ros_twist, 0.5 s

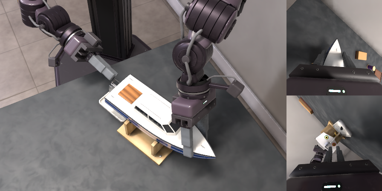R 455 246 80, 37 89 -26, -66 5 -75, 13. L 585 497 99, 50 26 -82, 85 -35 40, 56. Camera 915 474 781, -51 -16 -85, -31 95 1

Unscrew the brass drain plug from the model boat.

right_twist: {linear: {x: 0.014, y: 0.036, z: -0.010}, angular: {x: -0.01, y: -0.01, z: -0.02}}
right_gripper: {position: 0.013}
left_twist: {linear: {x: 0.000, y: 0.000, z: 0.000}, angular: {x: 0.00, y: 0.00, z: 0.00}}
left_gripper: {position: 0.050}
